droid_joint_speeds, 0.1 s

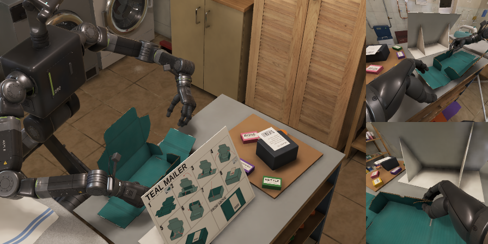R joints 40 44 -38 91 69 -43 43, 574 -176 911, 6 72 -69, 100 -8 1, 1, tips 16 39 122, 23 55 124, 6 55 124, -10 43 56, -22 42 51. L joints 39 49 -32 99 92 -58 10, 485 160 962, -18 -62 -77, -90 43 -13, 72, tips 15 -3 125, 23 -90 125, 6 -91 126, -10 -40 66, -21 -39 60. Torso joints 303. Base. Camera 1258 -1154 2279, -37 66 -66, 88 48 -1

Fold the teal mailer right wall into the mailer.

[0.00, 0.00, 0.00, -0.01, 0.01, 0.00, -0.01, 1.00, 0.000, 0.000, 0.000, 0.000, 0.000, 0.000, 0.000, 0.000, 0.000, 0.000, 0.000, 0.000, 0.000, 0.000, 0.000, -0.90, 0.05, 0.25, 0.02, 0.18, 0.80, 0.53, 0.24, 0.000, 0.000, 0.000, 0.000, 0.000, 0.000, 0.000, 0.000, 0.000, 0.000, 0.000, 0.000, 0.000, 0.000, 0.000, 0.000, 0.000, 0.000, 0.00]
